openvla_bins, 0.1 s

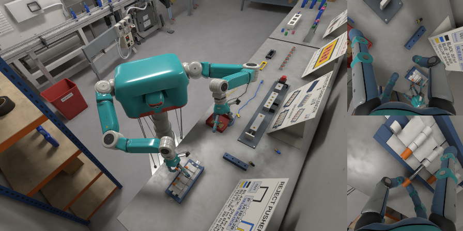R 14 298 1018, 23 71 66, -62 64 -47, 9, tips 0 -11 124, 91 0 114, 0 11 124, -86 0 116. L 267 43 967, 23 86 45, 73 15 -67, 46, tips 0 29 123, 94 0 110, 0 -30 123, -96 0 108. Camera 995, -11 -64 -76

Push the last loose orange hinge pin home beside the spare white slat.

128 128 128 128 128 128 0 128 128 128 128 128 128 128 128 128 128 128 128 128 128 128 128 128 128 93 128 128 128 128 128 128 128 128 128 128 128 128
